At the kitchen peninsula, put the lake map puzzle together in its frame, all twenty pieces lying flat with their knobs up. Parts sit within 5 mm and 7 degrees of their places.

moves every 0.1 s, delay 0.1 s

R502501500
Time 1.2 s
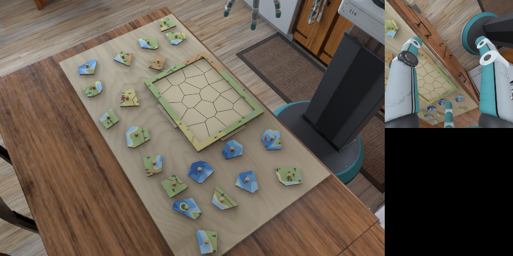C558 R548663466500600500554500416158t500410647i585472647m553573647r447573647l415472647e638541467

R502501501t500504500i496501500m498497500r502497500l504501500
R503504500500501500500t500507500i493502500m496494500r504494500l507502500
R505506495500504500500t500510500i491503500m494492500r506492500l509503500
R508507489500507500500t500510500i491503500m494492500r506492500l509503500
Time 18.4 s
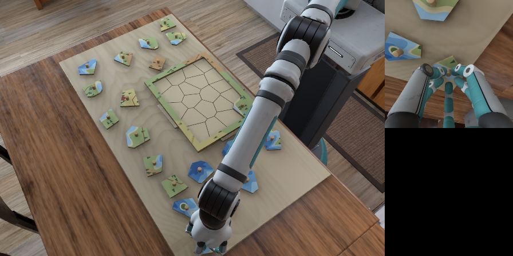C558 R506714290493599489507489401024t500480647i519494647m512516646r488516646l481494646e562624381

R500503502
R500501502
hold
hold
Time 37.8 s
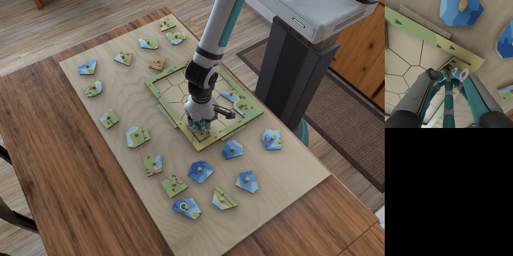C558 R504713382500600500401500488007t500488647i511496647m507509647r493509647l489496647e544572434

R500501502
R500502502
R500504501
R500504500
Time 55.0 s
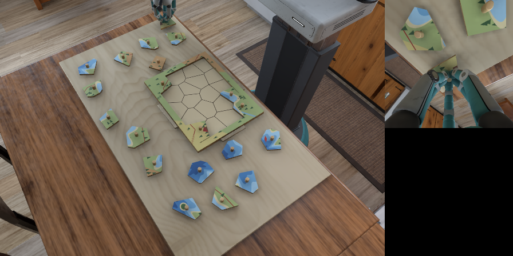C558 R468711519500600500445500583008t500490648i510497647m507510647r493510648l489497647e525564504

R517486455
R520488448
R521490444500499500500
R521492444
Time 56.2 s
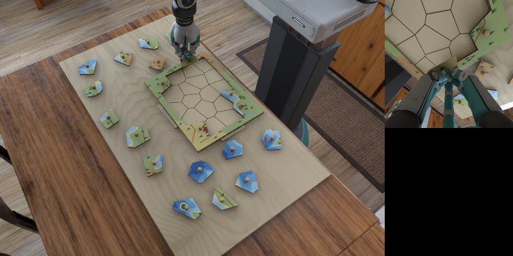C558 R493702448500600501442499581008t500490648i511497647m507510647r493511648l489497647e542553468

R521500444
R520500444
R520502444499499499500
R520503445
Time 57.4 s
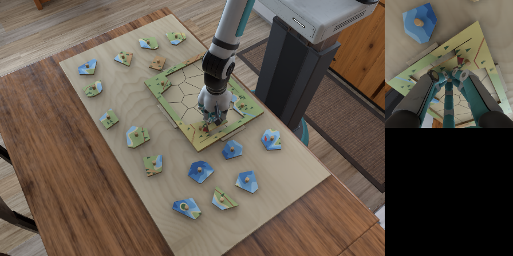C558 R515711387500600501440499580008t500491647i510498647m507511648r492511648l489498647e550566436

hold
R500501502
Ri492503495r509489492l509503495
hold
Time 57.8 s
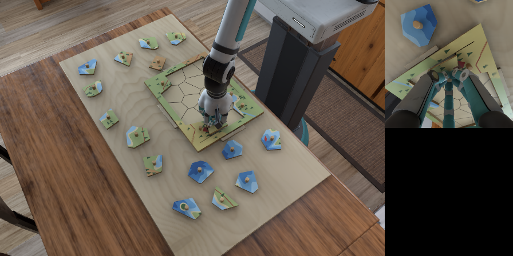C558 R515712387500600500439500580008t500491647i510498647m507511648r492511648l489498647e549567435

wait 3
R500499502
hold
R500499502
hold
hold
R500499500500498499500
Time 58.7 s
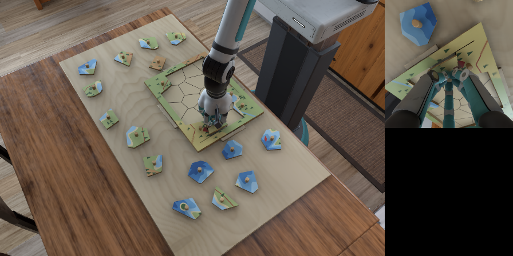C558 R515712387500600500439500580008t500491647i511498647m507511648r493511648l489498647e549567436

R501499499500496499500
hold
hold
R500499502
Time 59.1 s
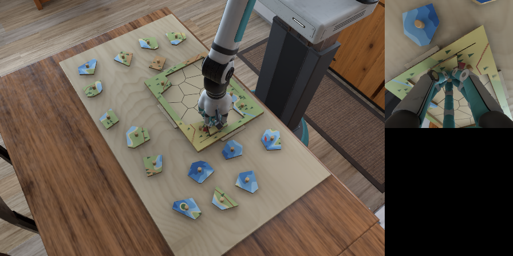C558 R515712387500600500437500577008t500491647i511498647m507511648r493511648l489498647e549567435

R500500502
R500502501
R500504501
R500504499i493503496m493491494l508503496
R499503498
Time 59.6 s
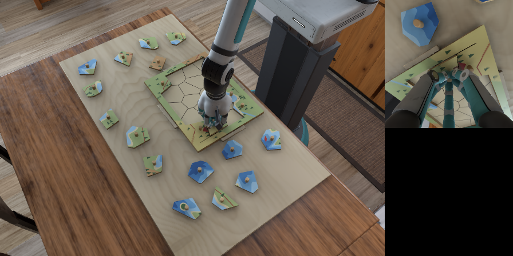C558 R515714387501600500437500577008t500491647i511498647m507511648r493511648l489498647e548568435

R499501499
hold
hold
R500500501t500507496i494502497m495493496r507491494l506502497
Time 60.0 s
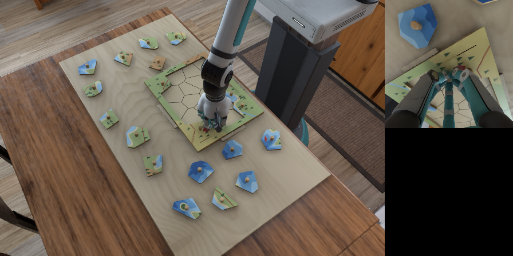C558 R514715386500600500437500577008t500491647i511498647m507511648r493511648l489498647e548569434

Rt500503499i498501499m498497499r502497498l502501499
R500500502t500499500i501500500m500501500r500501500l499500500
Rm500501500
Rm500501500r500501500
Rt500499499i501500499m501501499l499500499
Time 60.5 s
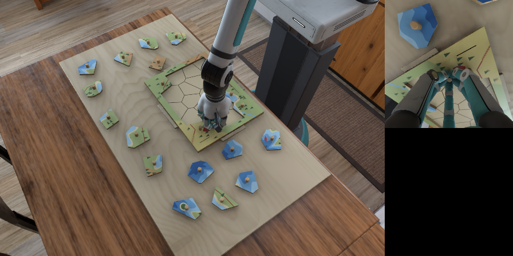C558 R514715386500600500437500577011t500489648i512497647m508512648r492513649l487497648e548569434

Rt500497499i503499499m502502499r498502499l497499499
Rt500492499i507497499m504504499r496504499l494497499
R501499501t500491500i507497500m504505500r496505499l493497500
Rt500494500i505497501m503503500r497503499l496497500
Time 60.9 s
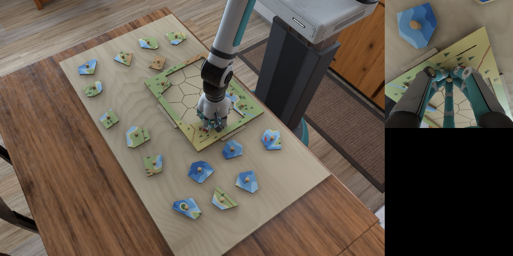C558 R514715386501600500437500577021t500482647i517495646m511516647r489516647l483495646e548569434

Rt500498500m501501500
R500496501i500499500
R500493501r500499500
R498488502
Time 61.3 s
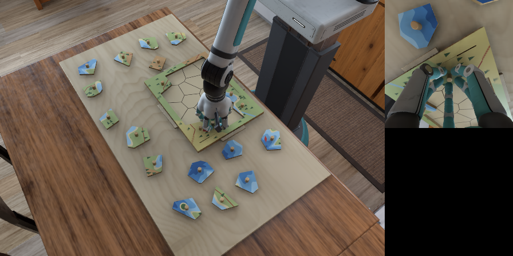C558 R514714386500600500437500577025t500480647i519494646m512517647r488517647l481494646e548568434

R494484502500499500500
R481483503500498500500
R466485505500497501500
R455488506500497501500
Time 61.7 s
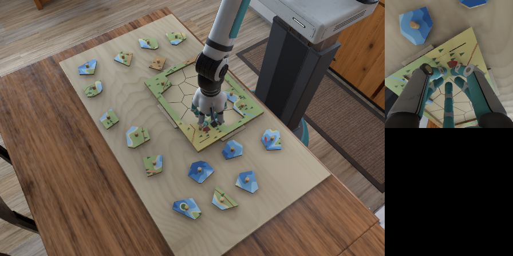C558 R508708386500600500435500576024t500480647i519494646m512517647r488516647l481494646e548566437

R449491506500496501500
R447494507499496501500
R447495507499496502500
R448497507499496502500
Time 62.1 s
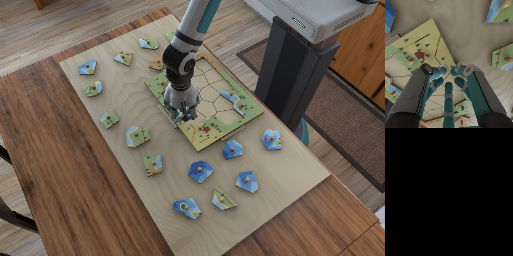C558 R483705389499600499430499572024t500480647i519494646m512517647r488516647l481494646e537571441

R447498506500496502500
R447499507500496502500
R447500507499496502500
R447501507499496502500
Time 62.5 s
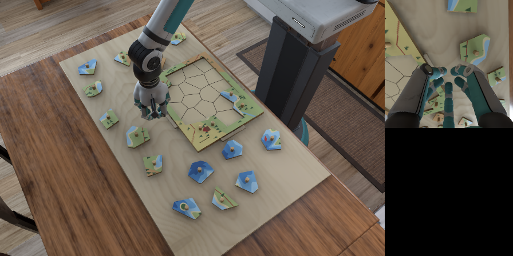C558 R459705391497600499426498567024t500480647i519494646m512517647r488516647l481494646e526581443

R447503506499496502500
R447505506499495502500
R449506507499495502500
R456508506499497501500
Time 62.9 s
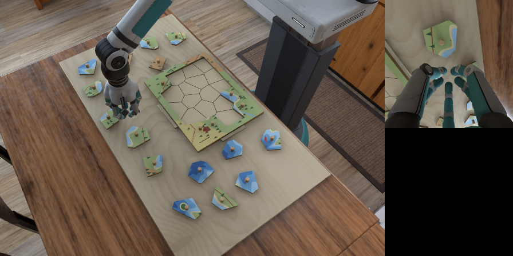C558 R438707393495600498422498562024t500480647i519494646m512517647r488516647l481494646e518594444

R463509505499498501500
R473512504499498502500
R485514503
R494514502500499501500
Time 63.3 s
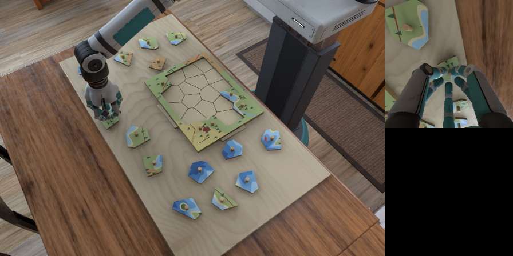C558 R423713395494600497420498560024t500480647i519494646m512517647r488516647l481494646e511617445

R499510500
R501505500
R501501501
hold
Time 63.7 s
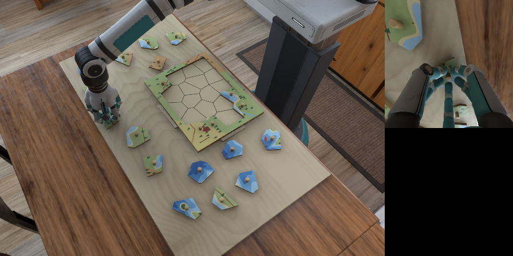C558 R423716395494600497419497559024t500480647i519494646m512517647r488516647l481494646e511621445

hold
R501499501
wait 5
R502499502
hold
hold
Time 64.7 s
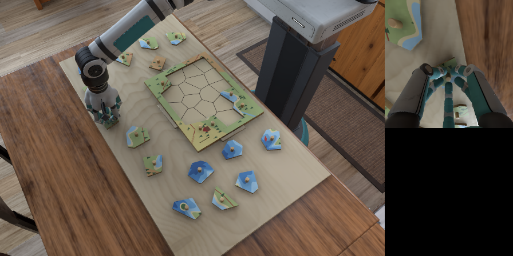C558 R423716395494600497419497559024t500480647i519494646m512517647r488516647l481494646e511620445

hold
Rt500504500i497501500m498496499r502497500l503501500
Rt500505500i496502500m497495499r503496500l504501500
Rt500505500m497495500r503496500l504501500
Rt500505500i495502500m497496500r504496500l505502500
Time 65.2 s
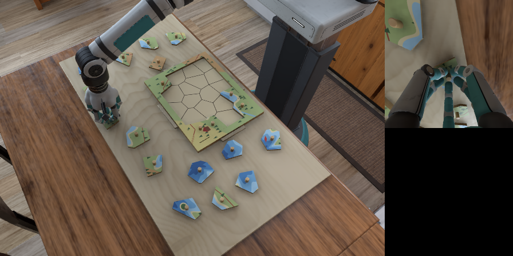C558 R423716395494600497419497559017t500484647i516495647m510513646r490513647l483494647e511620445

Rt500505500i495501500m497496500r504496500l505502500
Rt500505500i495501500m497496500r504495500l505502500
Rt500501500i495501500m497496500r501498500l505502500
R501500501t500500499i494502499m500500499l501500499
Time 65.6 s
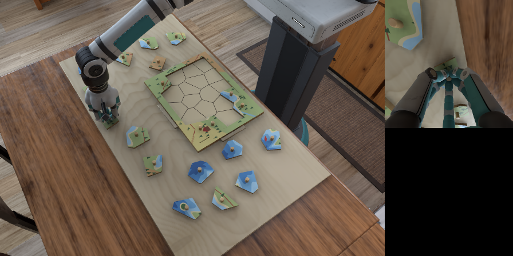C558 R423716395494600497419497559009t500488648i512496647m508510648r493510648l487496647e511620445

Rt500505497i495502497m496495496r504494496l505502497
Rt500509496i491503494m494492494r507490493l510503494
R502497502t500508496i492503494r507491494l509503495
R502492502t500506497i494502496m496494496r506492495l507502496
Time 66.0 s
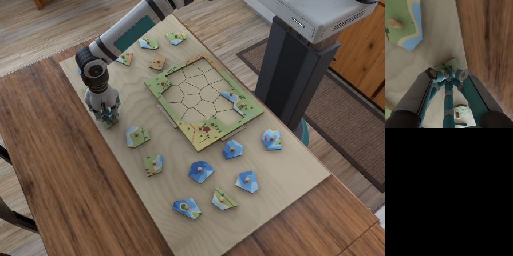C558 R423716395494600497419497559008t500489647i511497647m507510647r493510647l489496647e511620445

R503486502
R506482503500498500500
R515482506500494500500i493502496r505492495
R525484510500490500500
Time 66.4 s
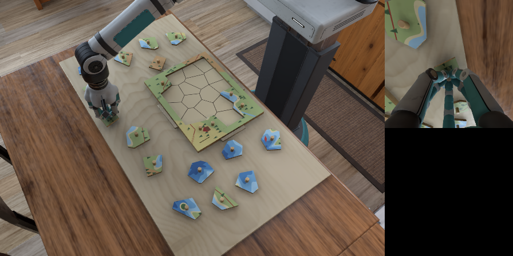C558 R424712396494600497419497558008t500489647i511496647m507510647r493510647l489497647e511614446

R533485513500487500500
R540487516500484499500
R544489517500482499500t500507497i491503495m494493495r506491494l508503495
R551491520500480499500t500507496i490503494m493492494r507490493l509503494
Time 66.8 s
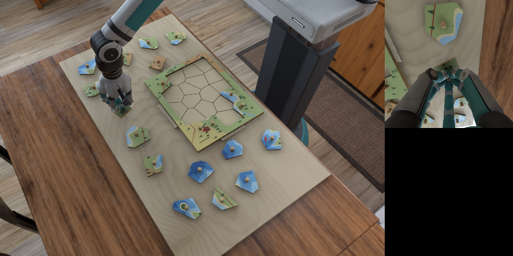C558 R440705401495600495408497538008t500489647i511496647m507510647r493510647l489497647e519586449

R557492522501478499500m494492495l509503495
R560493523501476499500
R561495523501475499500
R561497523501476499500
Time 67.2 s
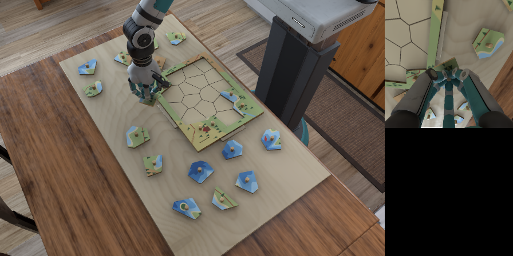C558 R462702409496600494400497509007t500489647i511496647m507509647r493510647l489497646e528571452

R561499523500476499500
R561500523500475499500
R560501523501475499500
R560503523501476499500
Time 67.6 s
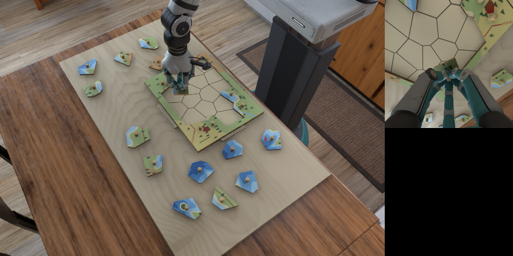C558 R489702419498600494404497472007t500489647i511496647m507509647r493510647l489497647e540558457

R559506522501477499500
R552509520501479500500
R543511517500482500500
R530512512500488499500
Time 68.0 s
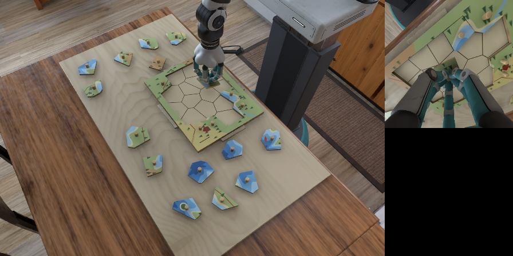C558 R516705428500600495422497437007t500489647i511496647m507509647r493510647l489497647e551551459

R517513508500493499500
R508511504
R503508502
R501504502
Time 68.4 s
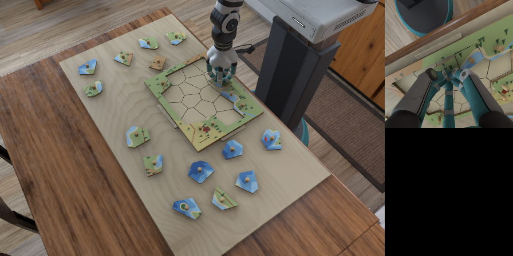C558 R523710431501600495428497430007t500489647i511496647m507509647r493510647l489497647e549552457

R500501501
R500500501
hold
hold
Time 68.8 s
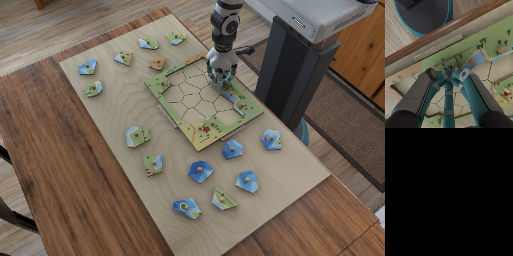C558 R523712431502600495428498431007t500489647i511496647m507509647r493510647l489497647e548553456

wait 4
R500499502i491504494m493493495r506490493l510502494
hold
hold
R500500502500501500500
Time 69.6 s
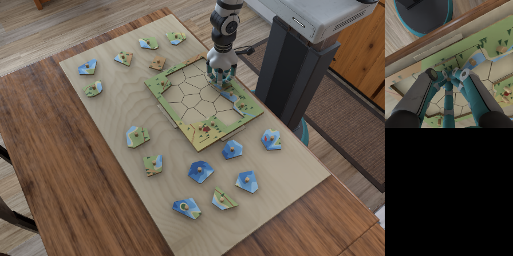C558 R523712431502600495428498431007t500489647i511497646m507510647r493510647l489496646e548553456

R500501502500502500500
hold
R500501501
R500503501
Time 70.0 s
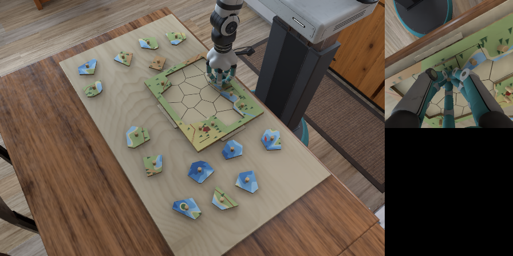C558 R523712431501600495427498432007t500489647i511497646m507510647r493510647l489496646e548554456

R501504502
R502504501
R502503500
R502501500
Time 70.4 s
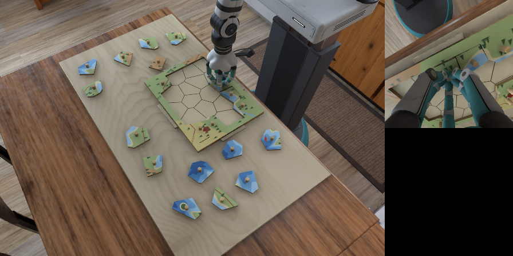C558 R523714431502600495427498432007t500489647i511497646m507510647r493510647l489496646e546555455

R501500501
Rm494492495r506490494l509503495
hold
hold
R500500502t500504498i495502497m497496497r503495497l505501497
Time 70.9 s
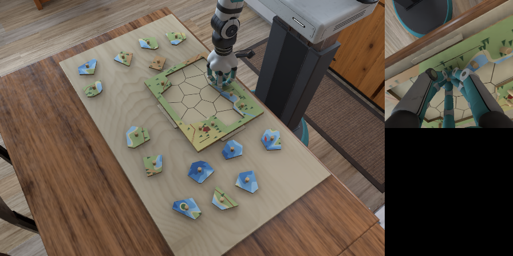C558 R523715431501600495427498432007t500489647i511497646m507509647r493510647l489496646e546555454

Rt500499500i500500501m499500500r500500499l501500500
Ri501500500m500501500r500501500l499500500
Rm500501500l499500500
Rt500499500i501500499r499500500
Rm501501499r499501499l499499499
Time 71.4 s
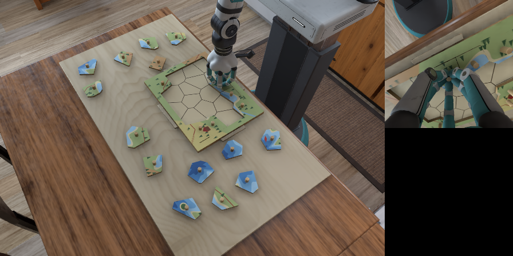C558 R523715431501600495427498432011t500487647i513496647m508511647r492511647l487496647e546556454

Rt500495499i505498499m503504499r497504499l495498499
Rt500493500i506498500m505506500r496505500l493498500
Rm504504500l495498500
Rt500497500
Rl499500501
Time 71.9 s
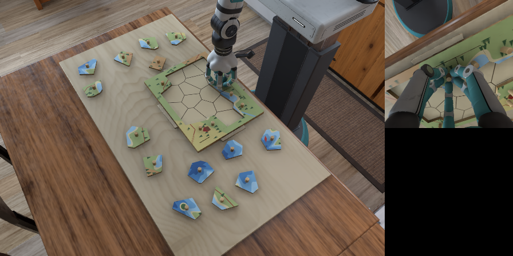C558 R523715431501600495427498432024t500480647i518494646m512516646r488516647l482494646e546556454

R501496501
R500491502
R499486504500499501500
R495483511500495500500
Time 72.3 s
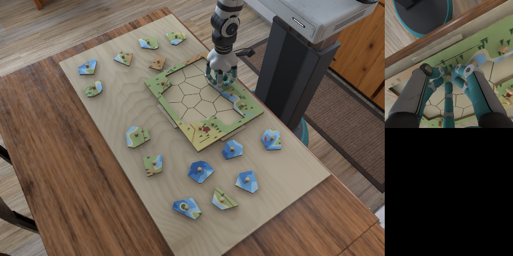C558 R523712431501600495427497431024t500480646i519494647m512516646r488516647l481494647e548553456

R487483523500489500500
R478486534501483500500
R474490541501479500500
R472493544501477501500r500500499
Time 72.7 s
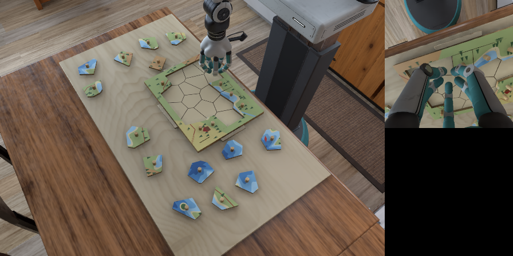C558 R516706442502600496442498419024t500480646i519494647m512516646r488516647l481494647e549550464

R471495546501476501500
R471497547501476501500
R471500547502476501500
R471501547502475501500
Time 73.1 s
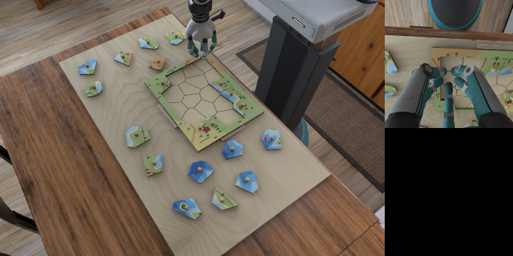C558 R502705464502600498479498402024t500480646i519494647m512516646r488516646l481494647e543550477

R470502547501475501500
R471504547501476502500
R471506546501476502500
R472508544501477502500
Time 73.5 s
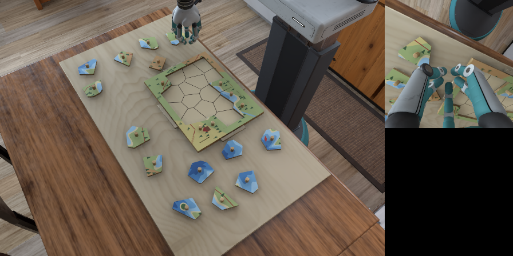C558 R489706484501600498516498401024t500480646i519494647m512516646r488516646l481494647e536554487

R475511540501479501500
R481514531501484501500
R489517518501491501500
R496516507501496501500
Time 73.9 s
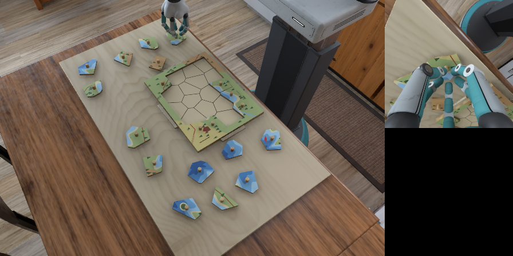C558 R480711497501600499538499408024t500480646i519494647m512516646r488516646l481494647e530559493

R500511501
R502506500
R501503500
hold
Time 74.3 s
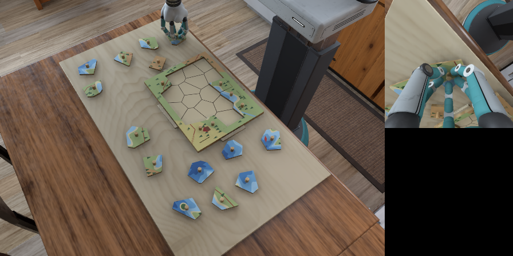C558 R480716498500600500540500408024t500480646i519494647m512516646r488516646l481494647e525563495

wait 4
R502499500
hold
R502499500
hold
hold
